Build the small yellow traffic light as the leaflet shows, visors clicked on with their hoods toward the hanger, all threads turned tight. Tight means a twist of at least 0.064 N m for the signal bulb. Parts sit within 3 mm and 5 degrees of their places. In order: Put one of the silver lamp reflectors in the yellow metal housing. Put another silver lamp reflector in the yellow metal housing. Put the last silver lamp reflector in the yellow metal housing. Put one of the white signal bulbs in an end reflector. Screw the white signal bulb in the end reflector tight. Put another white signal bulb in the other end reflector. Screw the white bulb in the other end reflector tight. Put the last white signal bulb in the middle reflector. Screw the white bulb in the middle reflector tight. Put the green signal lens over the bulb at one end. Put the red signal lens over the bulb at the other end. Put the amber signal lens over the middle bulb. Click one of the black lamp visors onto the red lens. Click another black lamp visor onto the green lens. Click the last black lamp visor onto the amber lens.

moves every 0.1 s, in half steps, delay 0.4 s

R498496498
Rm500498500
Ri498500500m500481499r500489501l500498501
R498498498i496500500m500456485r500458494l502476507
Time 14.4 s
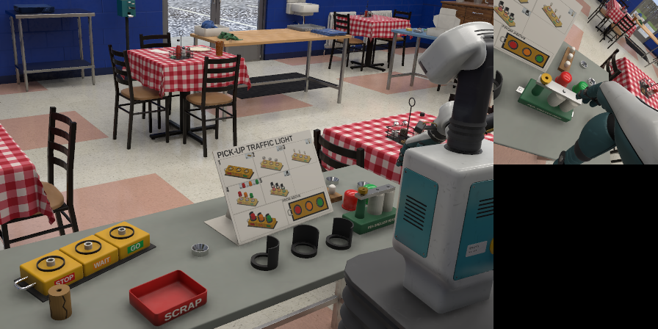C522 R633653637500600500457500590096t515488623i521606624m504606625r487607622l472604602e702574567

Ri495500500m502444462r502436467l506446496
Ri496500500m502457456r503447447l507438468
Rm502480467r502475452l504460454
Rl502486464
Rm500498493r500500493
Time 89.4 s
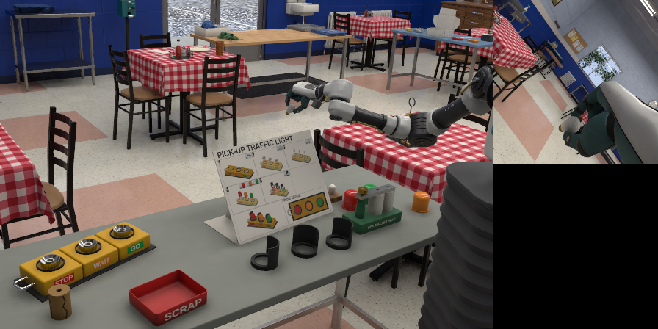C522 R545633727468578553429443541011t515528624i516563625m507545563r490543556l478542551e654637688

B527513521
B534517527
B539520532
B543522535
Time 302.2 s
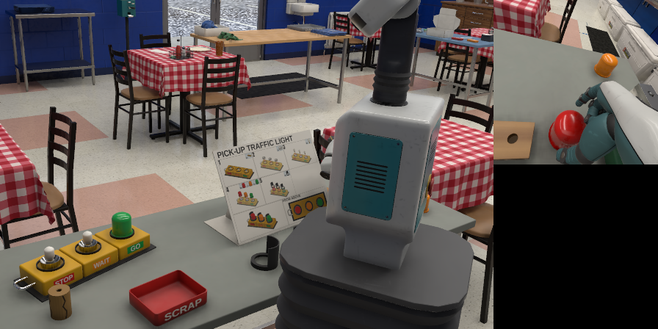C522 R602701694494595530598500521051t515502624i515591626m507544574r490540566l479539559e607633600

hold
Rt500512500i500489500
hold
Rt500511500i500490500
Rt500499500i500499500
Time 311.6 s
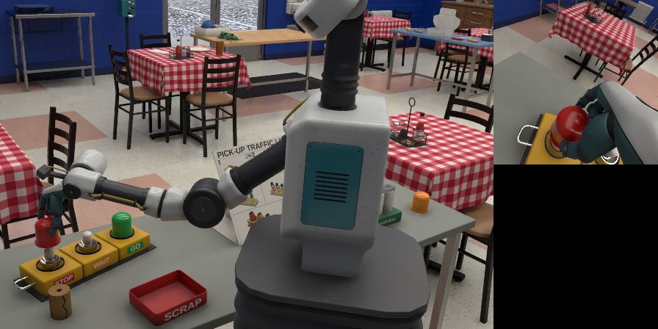C522 R378676563477595479433500574034t515514624i515579626m507545562r490543556l478541551e483637532

hold
R502496498
hold
hold
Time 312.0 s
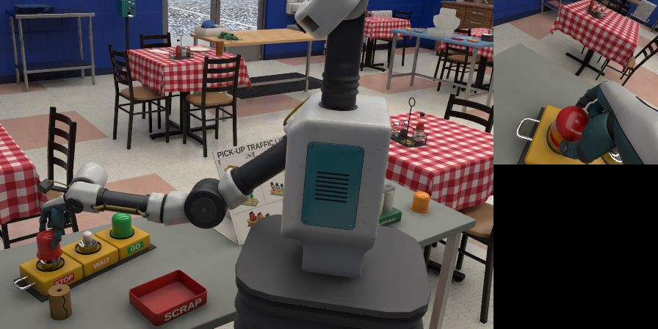C522 R378683563477595479433500574034t515514624i515579626m507545562r490543556l478541551e483637532

hold
hold
R502496500
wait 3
R502498498
R502502498
R504506498
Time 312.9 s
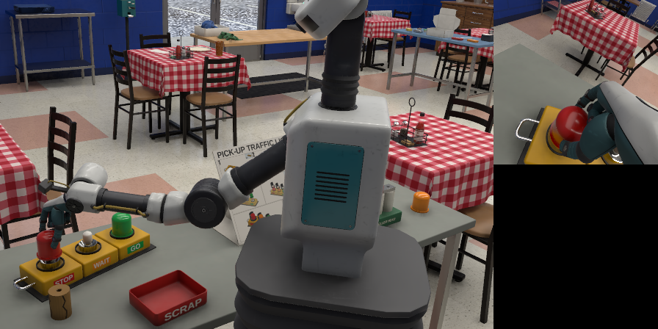C522 R378683563477595479433500574034t515514624i515579626m507545562r490543556l478541551e483637532

R504508496
R504510496
R502510496
R502508498
R500508498
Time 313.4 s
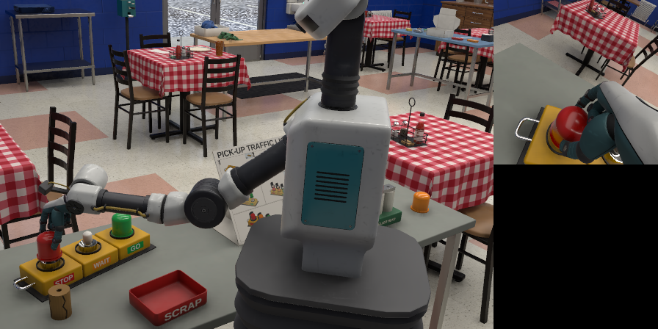C522 R378684563477595479433500574034t515514624i515579626m507545562r490543556l478541551e484638532

R502508498
R502508498
R502508498
R502508498
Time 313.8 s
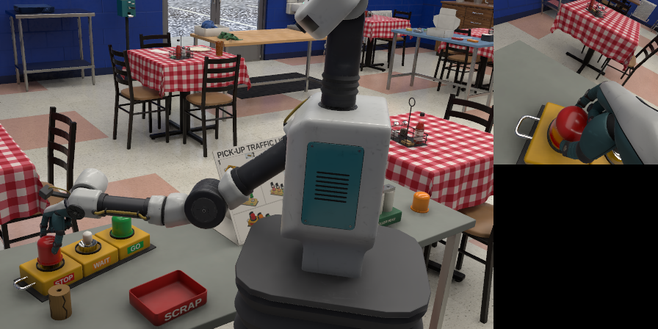C522 R378687563477595479433500574034t515514624i515579626m507545562r490543556l478541551e484638532

R502508498
R502506498
R502502498
hold
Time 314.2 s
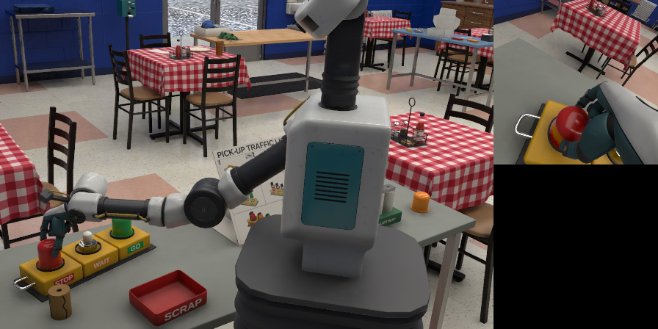C522 R378690563477595479433500574034t515514624i515579626m507545562r490543556l478541551e483637533

hold
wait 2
R504500498
hold
hold
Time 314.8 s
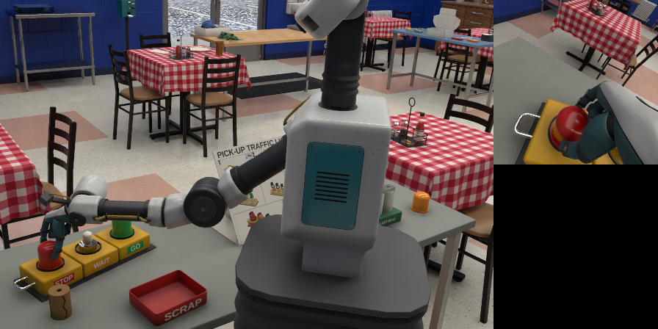C522 R378691563477595479433500574034t515514624i516579626m507545562r490543556l478541551e483637533

Rt500511499i500489499
Rt500502500i500498500
Rt500498500i500502500
Rt500496500i500504500
Rt500492500i500507500m500499502r500499501l500499501
Rt500489500i500511500m500499506r500499502l501498503
Rt500492500i500508500r500498506l501498505
Rt500496500i500504500m500500506r500499504l500499503
Rm500500506r500497504l500500502
Rm499500505r500498504l500500502
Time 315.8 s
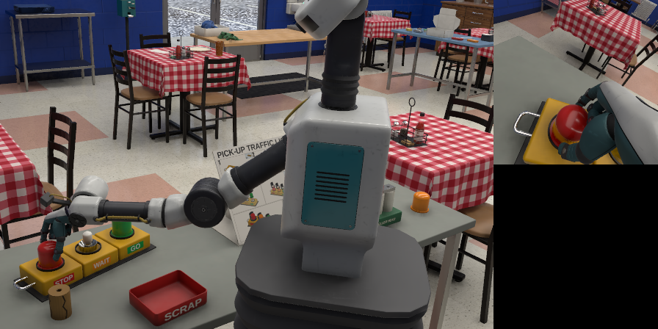C522 R378691563477595479433500574045t515506625i515588626m507544564r490542557l478540552e483637533

R502486498m499500504
R502464498
R508440501500502502500r500501501l500500502
R525418507500506504500r500501501
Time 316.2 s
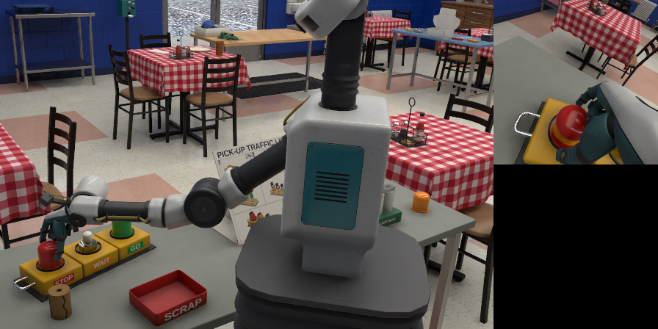C522 R379691563477595479433500574051t515502625i515592626m507544572r490539562l478539556e483637533

R546414515501510506500r500501501
R571422526501516510500r500501501l501500501
R588438534501520512500r500500501
R599444539504522514500
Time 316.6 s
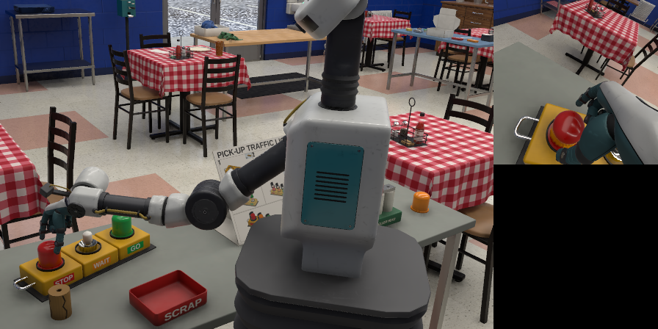C522 R380681564476595480434499575051t515502625i515592626m506544574r490540565l478539558e486640532

R603442541504524516500
R607442540506524515500
R609442542506526515500
R607442540506526513500
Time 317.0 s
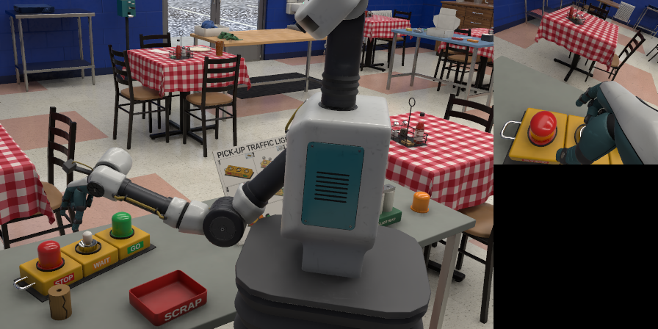C522 R393669569467593484443494582051t515502625i515592626m506544574r490540566l479539559e494648531

R603442541506524513500
R595446536506522513500
R582454531507520511500
R565462525505516509500
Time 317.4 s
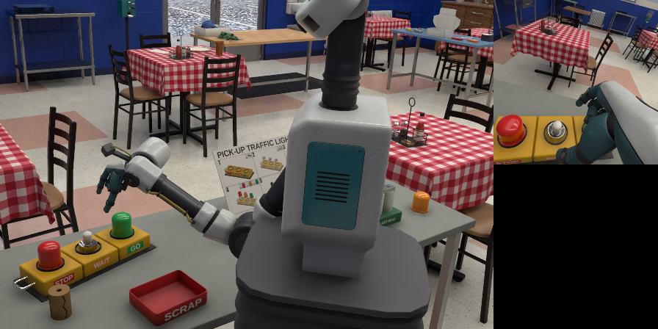C522 R417656579454588495461485591051t515502625i515592626m506544574r490540566l479539559e512659532

R548472519505512506500
R527484509
hold
hold
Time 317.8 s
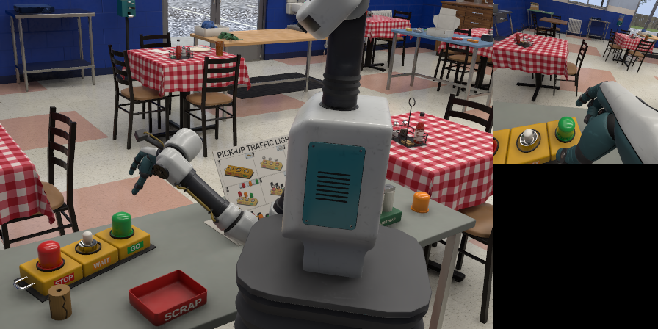C522 R432648586447585504474479594051t515502625i515592626m506544574r490540566l479539559e521663535

R498498496500500500500
hold
hold
hold
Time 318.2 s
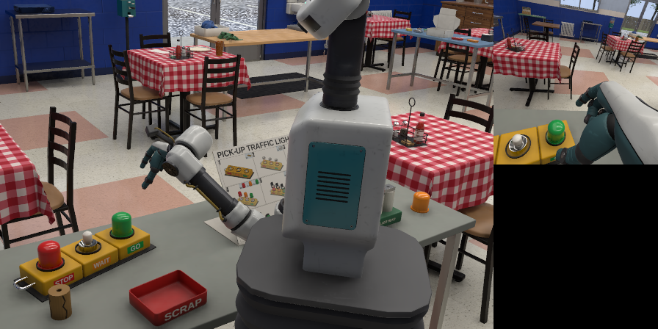C522 R437645588445583508478477595051t515502625i515592626m506544574r490540566l479539559e525664538

R500496498
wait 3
B499499497
B496495490
B490489479
B485483468
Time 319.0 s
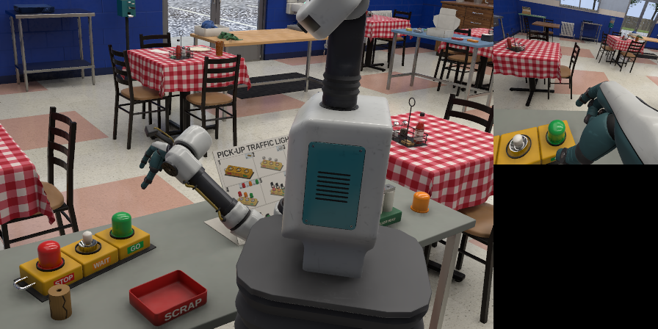C522 R437645588445583508478477595051t515502625i515592626m506544574r490540566l479539559e525664538

B480478459
B476474450
B473471445
B471469439
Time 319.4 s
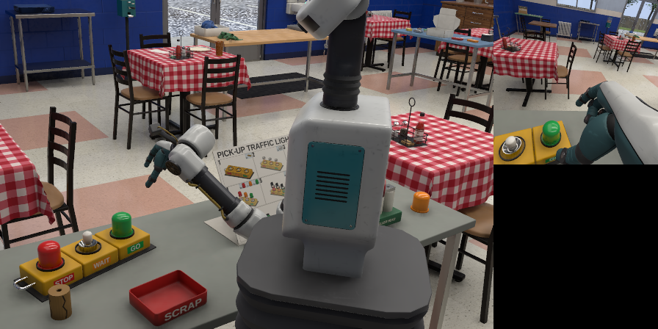C522 R444645594446584510482477596051t515502625i515592626m506544574r490540566l479539559e532664542

B470468438
B470469438
B470469439
R500496496 B473471443
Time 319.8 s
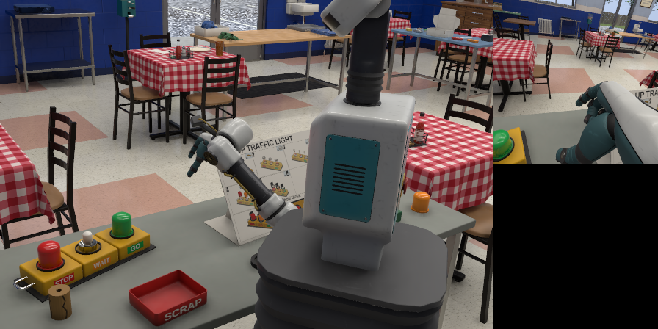C522 R476645617448583518497477597051t515502625i515592626m506544574r490540566l479539559e556664552

B476474449
B480478457
B484483467
B489488478
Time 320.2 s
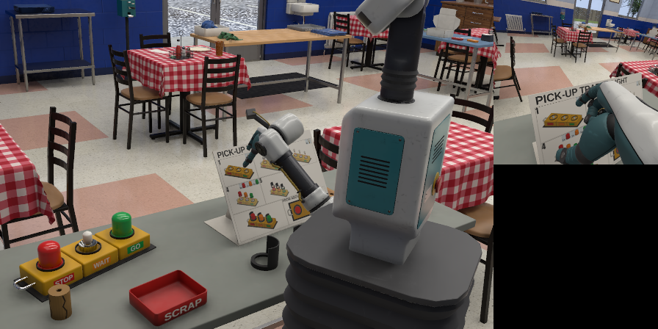C522 R517645637452583527515477596051t515502625i515592626m506544574r490540566l479539559e583663558

B495494488
hold
hold
hold
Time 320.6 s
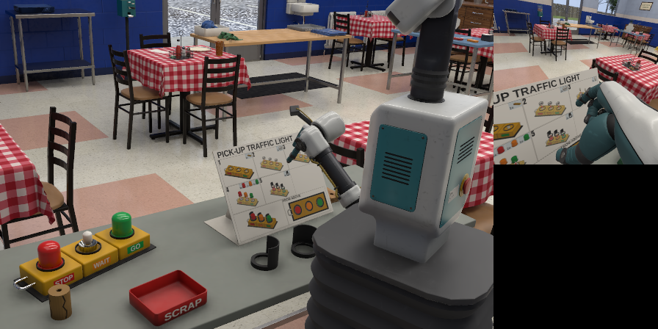C522 R546645645455583533527477594051t515502625i515592626m506544574r490540566l479539559e598663559

hold
hold
hold
hold
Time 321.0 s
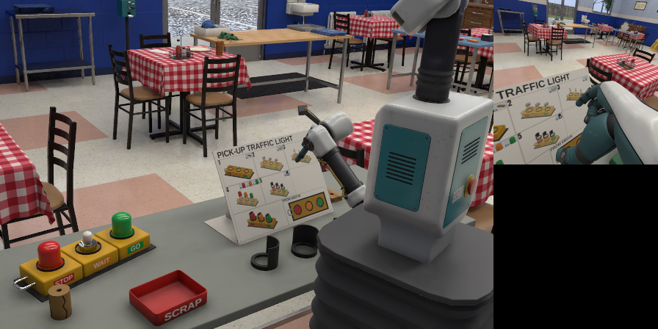C522 R547645646456583534528477593051t515502625i515592626m506544574r490540566l479539559e599663559

hold
hold
hold
R502500500
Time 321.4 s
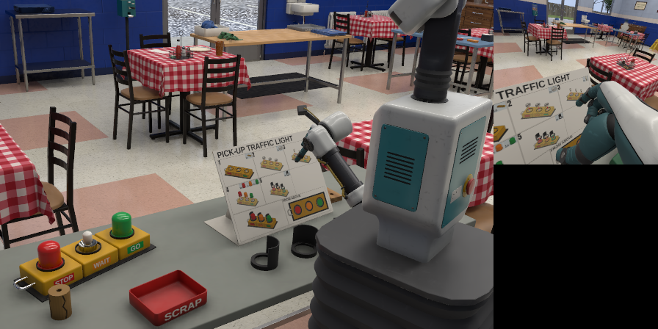C522 R548645647456583534528477593051t515502625i515592626m506544574r490540566l479539559e600663560

R511514513498506500500
R525532529498512498500
R544550549496518498500
R557562564496524498500
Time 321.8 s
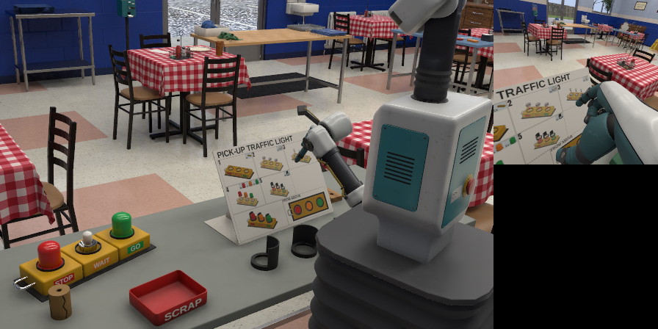C522 R548645646456583534528477593051t515502625i515592626m506544574r490540566l479539559e600664560

R572564570498528498500
R580560571500528498500
R588552571500530500500
R595544572502530500500
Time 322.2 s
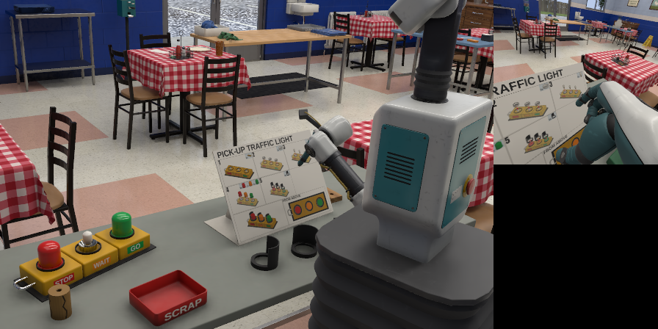C522 R554653654460584535536479591051t515502625i515592626m506544574r490540566l479539559e612663567

R600534569504530500500
R604526567506530501500
R606516565508530501500
R610508566510530501500
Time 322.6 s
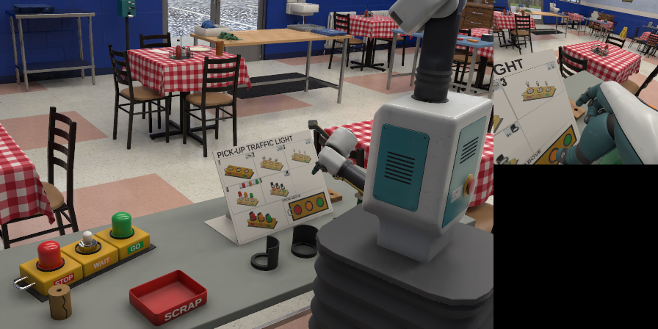C522 R572665669468585542554480582051t515502625i515592626m506544574r490540566l479539559e629658576

R610496562510528501500
R612486562512528503500
R611478558514528502500
R611476556516528502500
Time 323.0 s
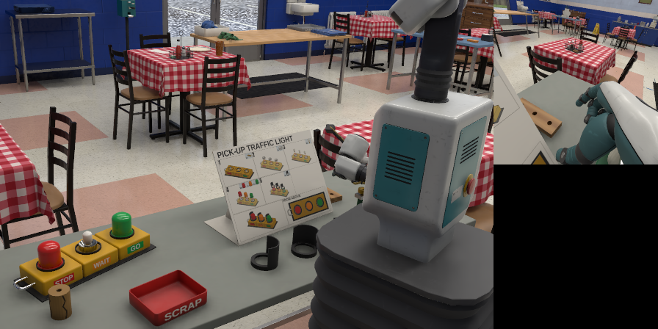C522 R591670682476583550568477570051t515502625i515592626m506544574r490540566l479539559e640652582

R611494542509526505500
R614520528501522510500
R610548508492520515500
R606566492486520518500
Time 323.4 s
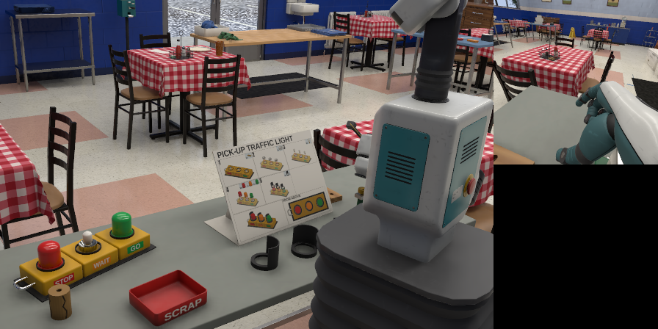C522 R617668696486577562581473551051t515502625i515592626m506544574r490540566l479539559e653639590

R600570481484520520500
R598562477484520520500
R584544479488520515500
R572532482491518513500
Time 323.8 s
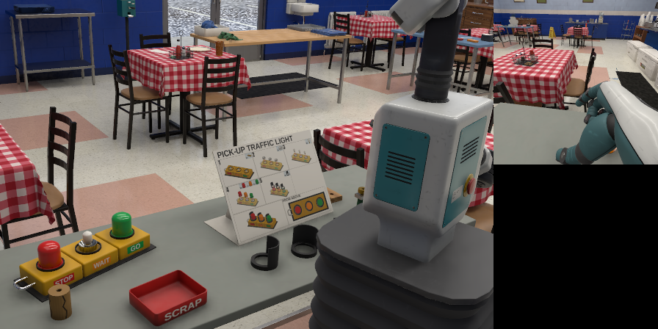C522 R640674701490577563590480538051t515502625i515592626m506544574r490540566l479539559e663629592

R551518486493514509500
R533510490495510507500
R515502494
R506498495
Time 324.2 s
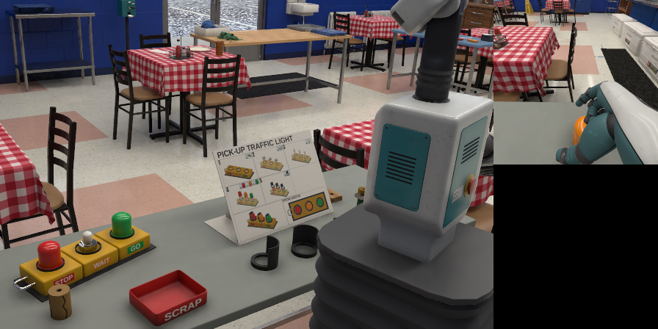C522 R659687697488581557596495527051t515502625i515592626m506544574r490540566l479539559e669621591

hold
hold
hold
hold
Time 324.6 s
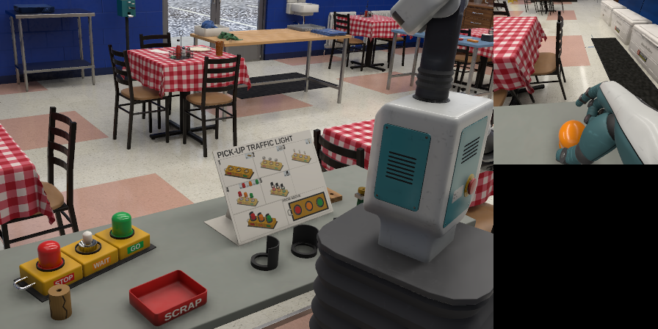C522 R665689695488582556598500521051t515502625i515592626m506544574r490540566l479539559e670619592

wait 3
R498510498
R500526498
R498542498
R498548498
R496546498
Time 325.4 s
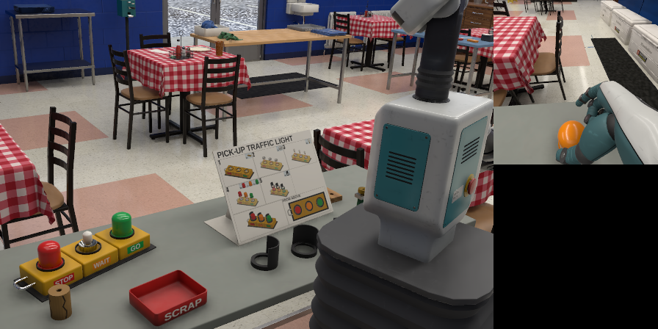C522 R665689695488582556598500521051t515502625i515592626m506544574r490540566l479539559e670619592

R498534498
R498518498
hold
hold
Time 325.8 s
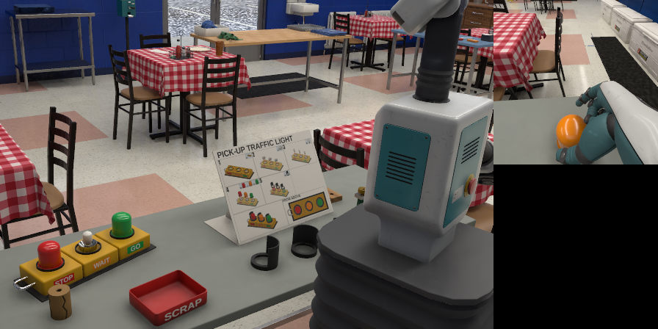C522 R665697695488582556598500521051t515502625i515592626m506544574r490540566l479539559e665630589

hold
Rt500511500i500490500
hold
Rt500511500i500491500
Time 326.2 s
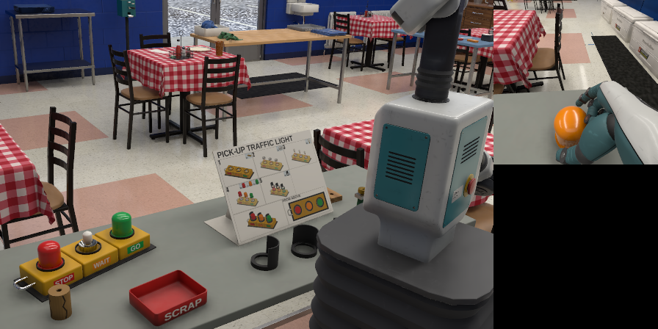C522 R665703695488582556598500521051t515502625i515592626m506544574r490540566l479539559e660635588

Rt500509500i500491500
Rt500503500i500497500
Rt500509499i500491499m501500497r500500498l500500498
Rt501515498i502485498r500500497
Rt501516498m500500497l501500497
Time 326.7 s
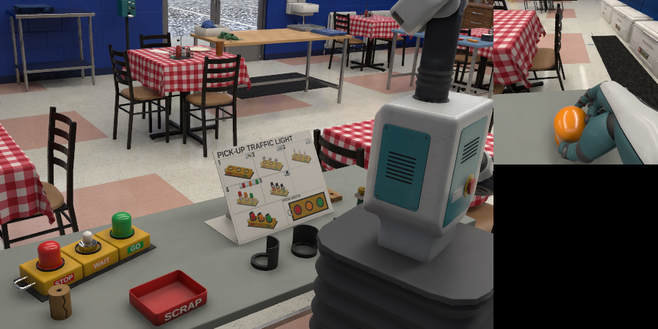C522 R665703695488582556598500521035t515513625i515582626m506544574r490540566l479539559e660635588

R498482498t501519497i502482497m500500497r500500497
R498458498m500500497r500500497l501501498
R482436500502496498500i501482497m500500497l500500498
R456426505503486494500m500500497r500500497l500500498
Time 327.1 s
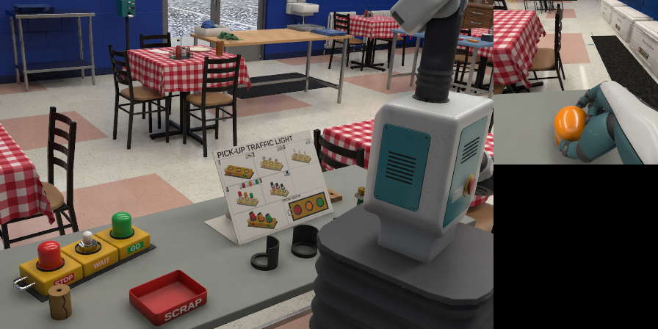C522 R665703695488582556598500521033t515514625i515580626m507544571r490540564l479539558e660635588

R425428510503476488500
R401434513504470483500m500500497r500500497l500501498
R389438514508468481500
R387434513512468481500m500500497r499501498l500501498
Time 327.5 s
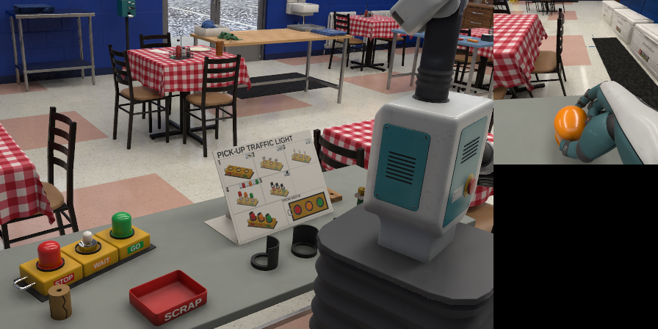C522 R663695696488582556597499523033t515514624i516580626m506544568r491540561l479540555e665630589

R388428510514468480500
R396422506516470480500
R399422497516474482500m500501499r500501499l500501499
R398426485514476484500
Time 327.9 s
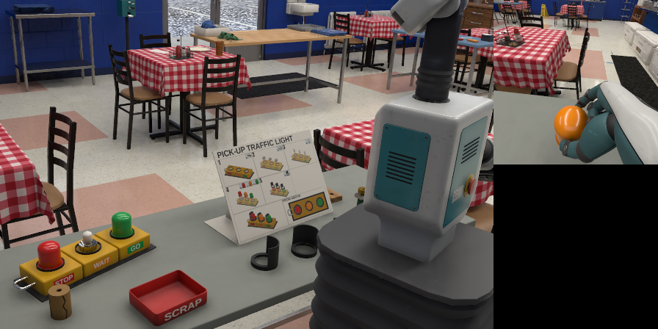C522 R644682699486581557590487542033t515514624i516580626m506544565r491540558l479540553e665627591

R399452465507482493500
R403486440496488502500t502518497i501482497r500502499
R407512424487492511500
R412520415484492516500
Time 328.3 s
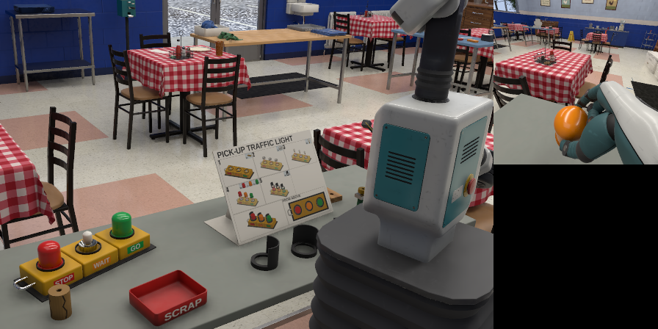C522 R620665699485577562576469557033t515514624i516580626m506545563r490541557l478541551e658633591

R416516411484492518500
R417510407482492516500
R424502412482494516500
R433496421484494516500
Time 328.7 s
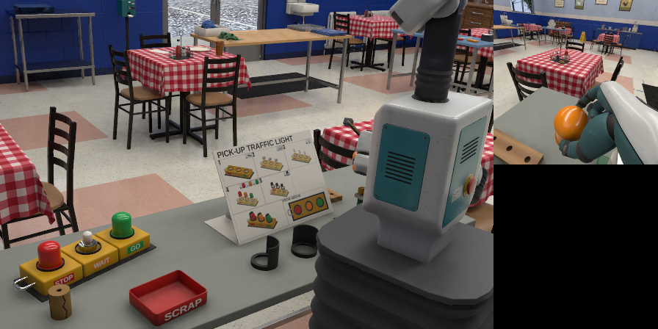C522 R601666686476579556573476564033t516514624i515580625m506545563r490543556l478542551e651644586

R444494434487494513500
R458492446489494509500
R474492465493496507500
R486494481
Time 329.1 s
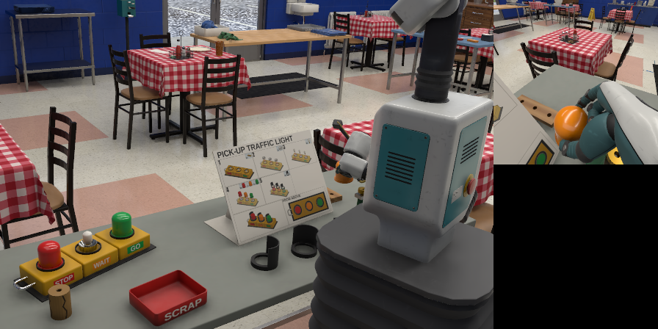C522 R585667668465582546572492569033t516514624i515580625m506545563r490543556l478542551e641654577

Rt500518497
hold
hold
hold
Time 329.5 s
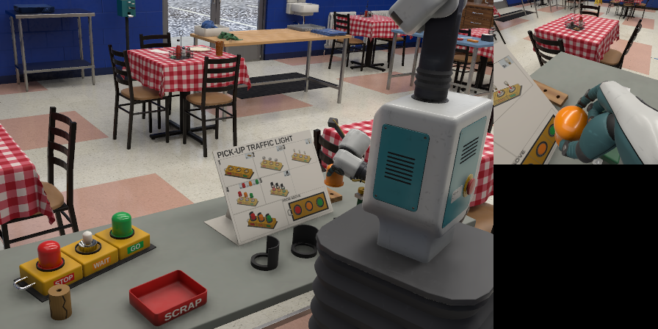C522 R579666660459582540570500571033t516514624i515580625m506545563r490543556l478542551e637657573

hold
R500498500
hold
hold
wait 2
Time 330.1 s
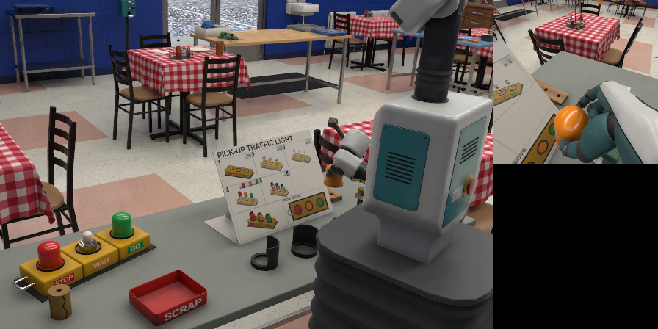C522 R579666660459582540570500571033t515514624i515580625m506545563r490543556l478542551e637657573

B501507502
B503518506
B506531509
B508542513
B509552515
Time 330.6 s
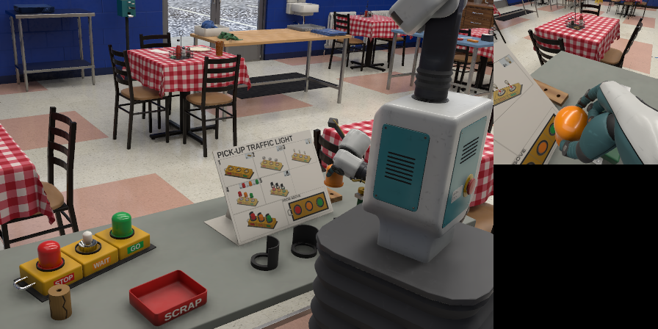C522 R579666660459582540570500571033t515514624i515580625m506545563r490543556l478542551e636657573

B510558518
B511562519
B511563519
B510560518
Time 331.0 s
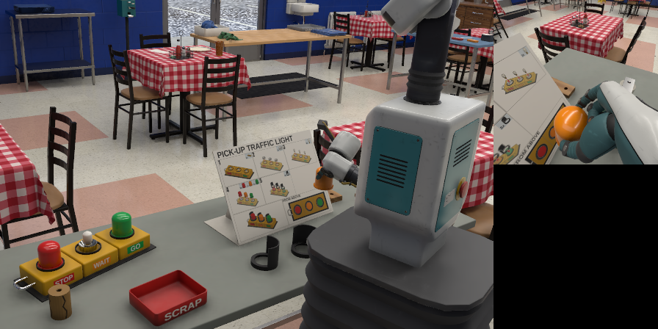C522 R566666653458582539568500573033t515514624i515580625m506545563r490543556l478542551e625658566

B510554517
B509547515
B507538511
B504526508
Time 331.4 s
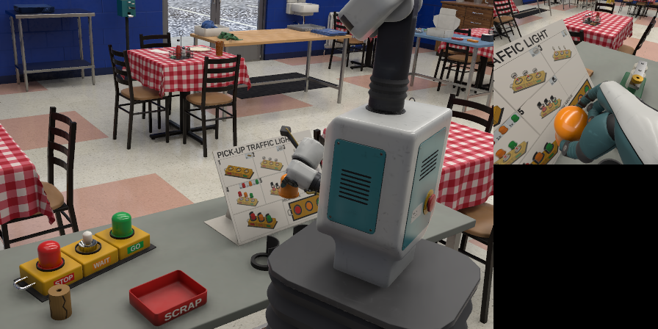C522 R537666634456582537564500577033t515514624i515580625m506545563r490543556l478542551e602657551

Rt499519497 B502513504
B503507502
B508510503
B515520507
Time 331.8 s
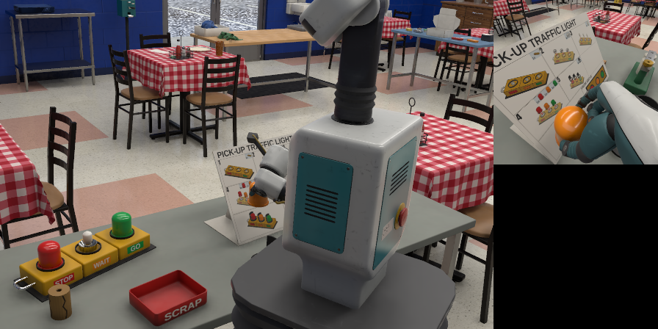C522 R513666616455582535560499580033t515514624i515580625m506545563r490543556l478542551e582657537

B522530511
Rt502518497 B529540514
B534547516
R494498497 B537551517
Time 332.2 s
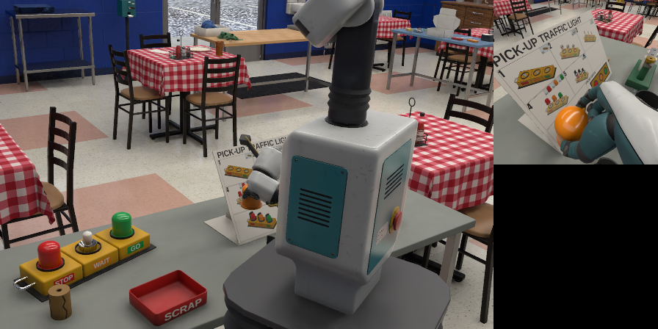C522 R510667615454582534560500580033t514514624i515580625m506545563r490543556l478542551e579657536

B538553518
B537551517
B534547516
B530542515
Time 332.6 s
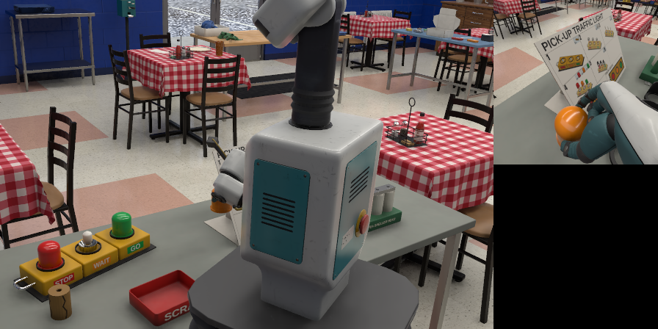C522 R484666605453582533556500583033t514514624i515580625m506545563r490543556l478542551e556658529

B526536513
B520528510
B513518506
hold
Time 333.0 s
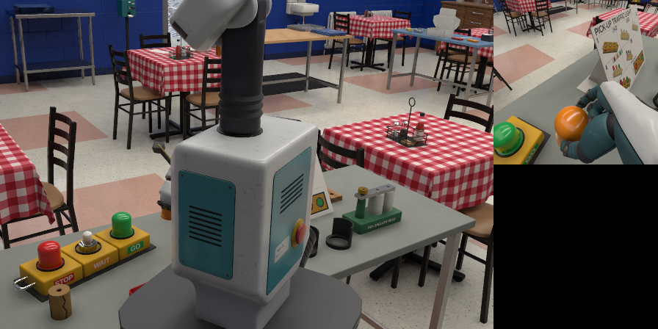C522 R451666592451582530552500585033t514514624i515580625m506545563r490543556l478542551e528657521

hold
Rt503518497
hold
hold
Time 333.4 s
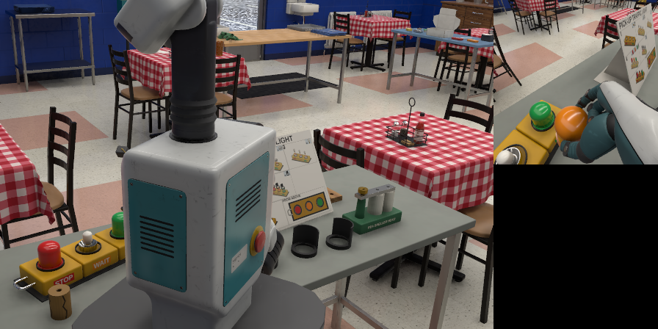C522 R432666583450582529550499587033t514514624i515580625m506545563r490543556l478542551e512657515

hold
hold
hold
hold
